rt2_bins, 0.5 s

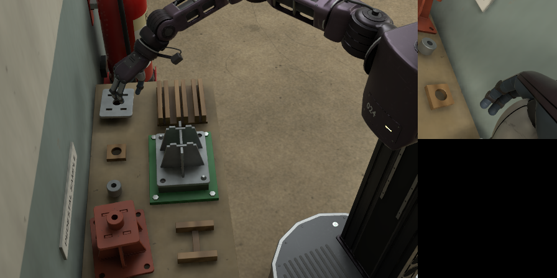R 574 -411 131, 14 -3 -99, 96 26 13, 40, tips 13 13 104, 20 66 105, 5 66 105, -8 34 55, -18 33 50. Base. Camera 797 554 1088, -28 -59 -76, -91 41 1

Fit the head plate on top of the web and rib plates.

0 144 86 106 137 119 57 129 128 128 128 128 128 128 128 128 128 128 128 128 128 128 128 128 128 128
